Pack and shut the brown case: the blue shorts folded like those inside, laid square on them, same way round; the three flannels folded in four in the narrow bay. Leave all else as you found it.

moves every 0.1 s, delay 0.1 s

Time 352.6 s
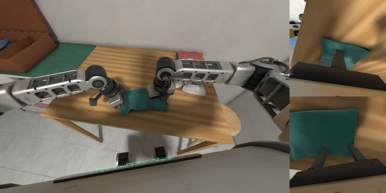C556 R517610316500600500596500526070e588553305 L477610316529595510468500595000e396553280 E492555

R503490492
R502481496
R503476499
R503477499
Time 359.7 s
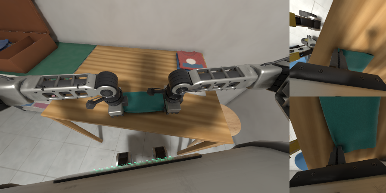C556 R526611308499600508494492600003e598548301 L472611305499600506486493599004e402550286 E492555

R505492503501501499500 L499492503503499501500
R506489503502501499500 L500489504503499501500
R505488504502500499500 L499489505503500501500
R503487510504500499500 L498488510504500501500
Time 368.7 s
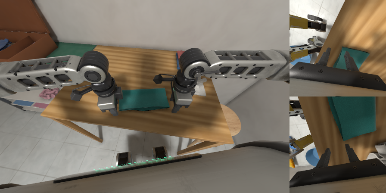C556 R533596305500600499507501600049e603540299 L468595302499600500484500599045e399542286 E492555

R516493508500514500500 L477489511
R516494508500514500504 L478489512500499500504
R517494508500514500500 L478489512500499500500e488490489
R517493508500514499500 L478489511500498500505e487489488
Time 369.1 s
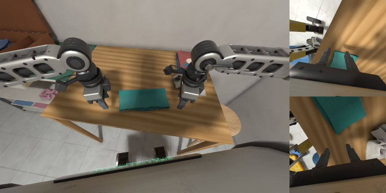C556 R539593308500600499526501597053e610538293 L459591306500600500483500598045e392539280 E492555

R516493507500514499500 L478489511
R515494507500513500500 L479490510500499501500
R509497505500508500500 L487493507
R503499501500503500500
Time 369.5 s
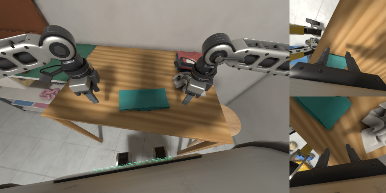C556 R546591311500600499546501589053e614536288 L449586311499600500480500598050e387535275 E492555

hold
hold
R495503503500507500500 L492500500
R491507507499514501500 L483498500500500500503
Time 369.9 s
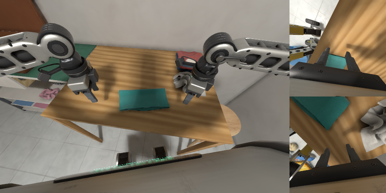C556 R547590312500600499549501587053e615536287 L448585312499600500480499598050e386535275 E492555

R489508508499516501500 L479497500
R489507508499516501500 L480497500
R489507508499516502500 L481497500
R489507508500516502500 L480498500
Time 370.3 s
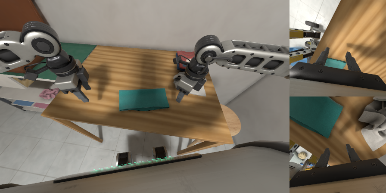C556 R543594315498600498567503574053e611538291 L440584312499600500480499598053e382534269 E492555

R490507507500516501500 L480497500
R489507508499516501500 L480497500500500500503
R489507508499516501500 L480497501
R490507508500516501500 L480498501500500500503
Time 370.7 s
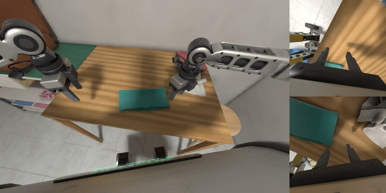C556 R538597318496600497583505555053e608540295 L431583312499600500480499598055e378533263 E492555

R490508508500516502500 L481498500
R489507508499516502500 L481497500
R489507508499517501500 L480497500
R489507508500517501500e492502507 L480497500
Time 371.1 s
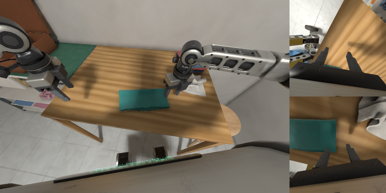C556 R532600322493600498595508529053e604543297 L421582312499600500480499598058e376533257 E492555

R489507508500516501500 L480497500
R491507507499514501500 L482497500500500500503
R494509504499509501500 L489499500
R498511501
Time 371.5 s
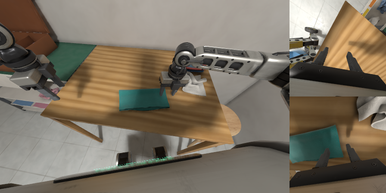C556 R528603326491600498599509506053e601544300 L413580312500600500480500598061e374532252 E492555

R500513500
R500513500 L500500500
R500512500
R500511500
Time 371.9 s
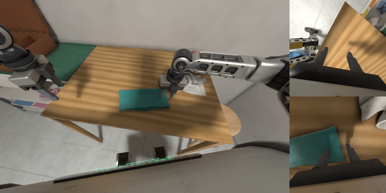C556 R528608326491600499599509505053e600547300 L413580312500600500480499598061e374532252 E492555

R500507500
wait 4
R500502500
hold
hold
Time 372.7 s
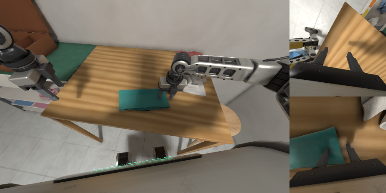C556 R528611326491600499599509505053e600548300 L413580312499600500480499598061e374532252 E492555

hold
R499501500500500500491
R498501500
R496501500500500500485
R495501499
R496502499500500499490
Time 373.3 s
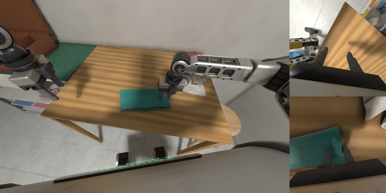C556 R527611326490599499599510505033e599548300 L413580312499600500480499598061e374532252 E492555

R495502499
R495502500500500500490
R495502500500500500490
R497503499500500500493
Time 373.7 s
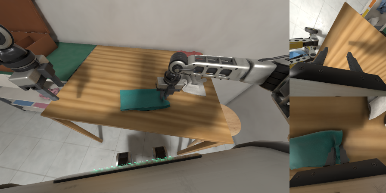C556 R525611326490600499599510506014e597549301 L413580312499600500480499598061e374532252 E492555

R498503499500500500493
R499502499499500500495
R499502499499500500495
R500503500500500500495
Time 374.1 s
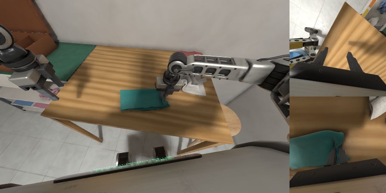C556 R524611326490600499599510505010e597549302 L413580312499600501480499598061e374532252 E492555

hold
hold
hold
R498495499
R496487499500500499500
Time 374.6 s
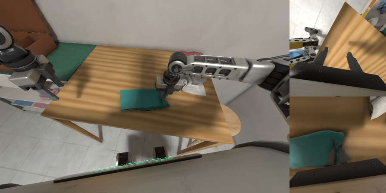C556 R524611326490600499599510505009e597549302 L413580312499600500480499598061e374532252 E492555

R494484500
R493484500500500499500
R493485499
R492485500500500499500
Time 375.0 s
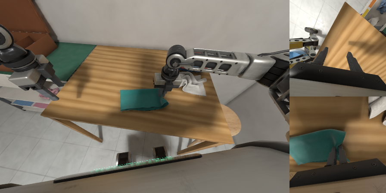C556 R521604325491600499599509506009e595547304 L413580312499600500480499598061e374532252 E492555

R493485500
R492486499
R490486499500500499500
R488486499
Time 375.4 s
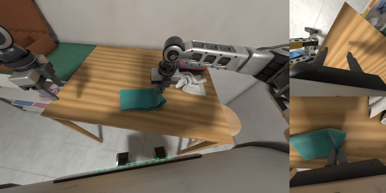C556 R518597325492600499600508506009e592545306 L413580312499600500480499598061e374532252 E492555

R488486500500500499500
R488486500500500498500
R487486499
R486486499500500499500
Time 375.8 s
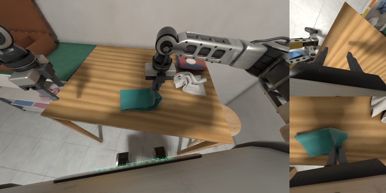C556 R512591325495600499600506506009e586542310 L413580312499600500480499598061e374532252 E492555

R483488499500500499500
R480489498500500498500
R479490498501500498500
R480491499501500498500
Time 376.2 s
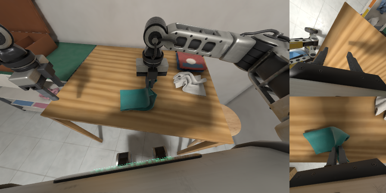C556 R504586324497600499600503506009e578540314 L413580312499600500480499598061e374532252 E492555

R488494500
R496498500
hold
hold
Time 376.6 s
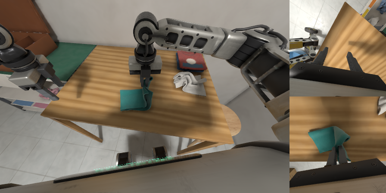C556 R500584324498600500600502506009e572538316 L413580312499600500480499598061e374532252 E492555

hold
hold
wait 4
R499501500
R493503499500500498500
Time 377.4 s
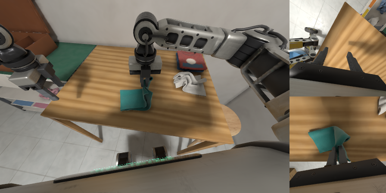C556 R500584324498600500600502506009e572538316 L413580312499600500480499598061e374532252 E492555

R487506499500499497500
R484508499500498497500
R484508499500498497500
R485508498501499497500
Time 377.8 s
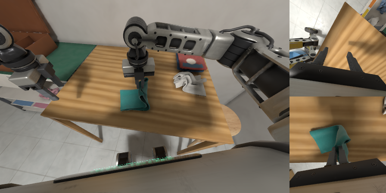C556 R495586324502600499600499507009e566539317 L413580312499600500480499598061e374532252 E492555

R485508498501499497500
R486510499
R487512500500500499500
R488513499500500499500
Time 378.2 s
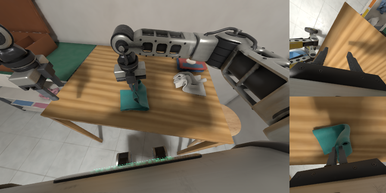C556 R488591323506600500599494509009e557540317 L413580312499600500480499598061e374532252 E492555

R488513498501500498500
R488513499
R488514499500500499500
R488516499500500499500
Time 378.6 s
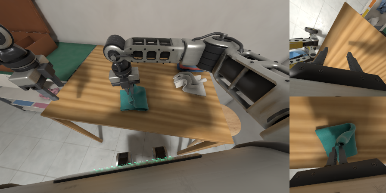C556 R482597323508600501599492509009e551542317 L413580312499600500480499598061e374532252 E492555

R489518499500500499500
R490519499500500498500
R491518499
R494510500
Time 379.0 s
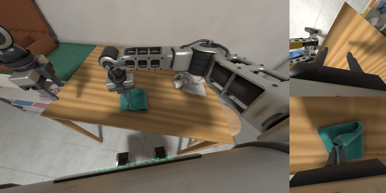C556 R478604322511599500599489509009e544546316 L413580312499600500480499598061e374532252 E492555

hold
R500500500
hold
R500500500500500500510
R498500500500500502509
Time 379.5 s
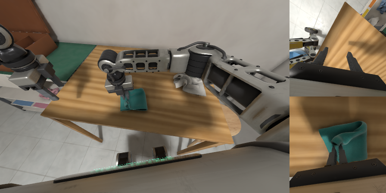C556 R477606322511599501599489509009e542547315 L413580312499600500480499598061e374532252 E492555

R496500499500500504521
R493500499499500507500
R491500499499500509515
R490499499499500509500
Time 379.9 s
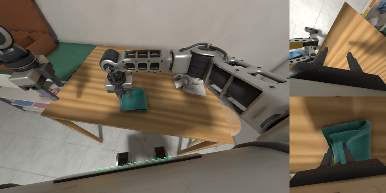C556 R474606322503600500600497509035e544548315 L413580312499600500480499598061e374532252 E492555

R488499499499500509500
R488500499499500509500
R489500499499500509500
R489499499499500509500
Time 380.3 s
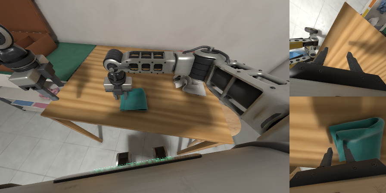C556 R469606321489599498599511509035e547550315 L413580312499600500480499598061e374532252 E492555

R489499499500500509500
R490499499500500509500
R491497499499500508503
R494488499
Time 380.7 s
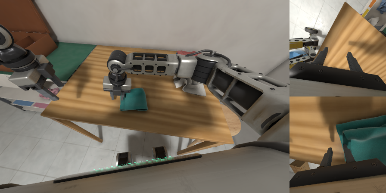C556 R465606321476597498597524509035e549553314 L413580312499600500480499598061e374532252 E492555

R498479499
R500475500500500501500
R502477500500499500504
R512481501501497497500
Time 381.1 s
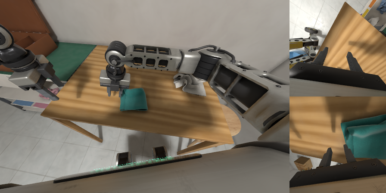C556 R464597321473596497596527509042e550550315 L413580312499600500480499598061e374532252 E492555

R521485501501494494500
R526488502501493493500
R526488501502493493504
R526487501502493493500
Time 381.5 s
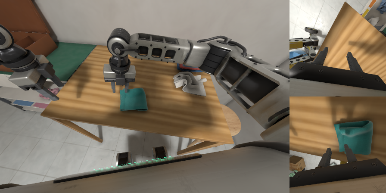C556 R473590321481598497597519518046e554545317 L413580312500600500480499598061e374532252 E492555

R526488502501493492500
R526488502501493492500
R526488501502493493504
R526487501502493493500
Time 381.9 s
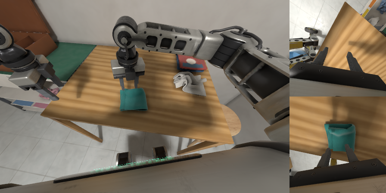C556 R483585322491600498596509527046e559539317 L413580312500600500480499598061e374532252 E492555

R524488502501493493500
R515493501
R504498500500499498500
R500500500
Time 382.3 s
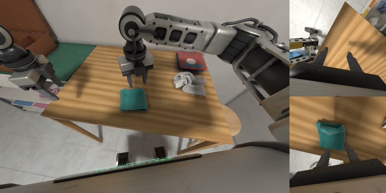C556 R493580322500600500593500536050e564535317 L413580312499600500480499598061e374532252 E492555

R500500500500500500500
hold
R502500499500499500500 L502500500
R515498496500496500500 L512502498e502496506
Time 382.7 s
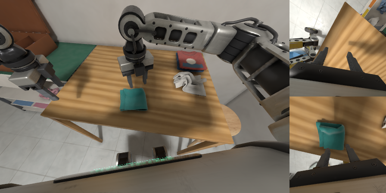C556 R493580322501600500593500536050e564535317 L413580312499600500480499598061e374532252 E492555

R530496493500492500500 L523505497500501500500e504498511
R537494491500491500500 L528505496500502500500
R536494491500491500500 L528506496
R536494491500491500500 L527505496500501500500
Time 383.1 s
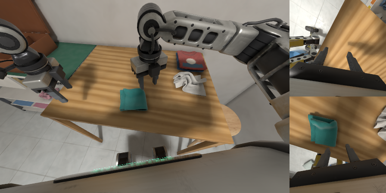C556 R504579319500600500589500545050e575535315 L421582311499600500482500598061e375532255 E492555

R536495491499491500500 L528505496500502500500
R536495491499490499500 L528506496500502500500
R536495490500490499500 L528506496
R536494491500491500500 L527505495500501500500
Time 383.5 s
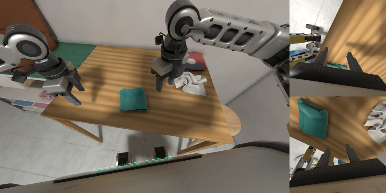C556 R522576315501600500580500559050e590534309 L435585309499600500484499599061e378533263 E492555

R537494491500491500500 L527505495500502500500
R537495491500491499500e533493473 L528506496
R535495491499491499500 L529507497500502500500
R531493489499490500500 L533509499502502500500
